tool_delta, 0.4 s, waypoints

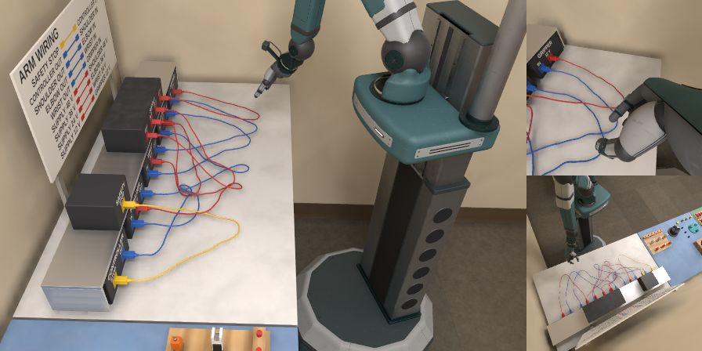R -4 823 1339, -60 77 -22, 11 36 93, 18, tips 15 24 124, 15 70 126, 6 43 74. Base. Camera 1814, 1 66 75, 100 -1 0

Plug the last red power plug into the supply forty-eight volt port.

R438572417486492508499i500500500m500500500 B500500500
